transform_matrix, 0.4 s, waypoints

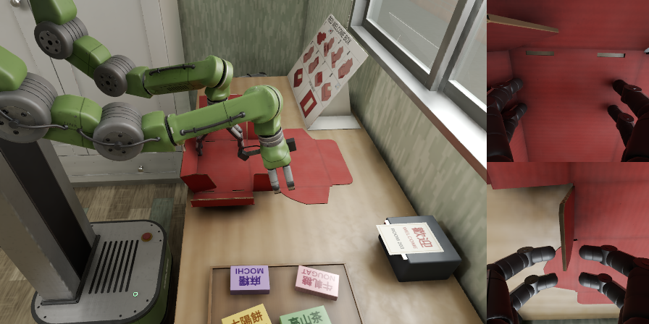R 646 -119 41, 26 0 -97, 1 100 0, 25, tips 18 -21 131, 18 20 131, -18 20 131, -18 -20 131. L 478 73 16, 0 -1 -100, 100 -1 0, 111, tips 19 63 147, 18 -64 146, -18 -63 146, -18 63 146. Base. Camera 500 -739 646, 5 76 -65, 100 -6 0
right matrix: -0.965 0.006 0.261 0.646 0.007 1.000 0.002 -0.119 -0.261 0.004 -0.965 0.041; gripper: 0.025; thumb: 0.018 -0.021 0.131; index: 0.018 0.020 0.131; middle: -0.018 0.020 0.131; ring: -0.018 -0.020 0.131
left matrix: 0.008 1.000 0.000 0.478 1.000 -0.008 -0.005 0.073 -0.005 0.000 -1.000 0.016; gripper: 0.111; thumb: 0.019 0.063 0.147; index: 0.018 -0.064 0.146; middle: -0.018 -0.063 0.146; ring: -0.018 0.063 0.146
base: 0.000 0.000 0.000

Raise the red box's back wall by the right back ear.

right matrix: -0.966 0.006 0.259 0.646 0.006 1.000 0.002 -0.119 -0.259 0.003 -0.966 0.041; gripper: 0.010; thumb: 0.018 -0.013 0.131; index: 0.018 0.012 0.131; middle: -0.018 0.012 0.131; ring: -0.018 -0.012 0.131
left matrix: -0.001 1.000 -0.007 0.470 1.000 0.001 0.007 0.076 0.007 -0.007 -1.000 -0.006; gripper: 0.095; index: 0.018 -0.051 0.149; middle: -0.018 -0.058 0.147; ring: -0.018 0.045 0.150
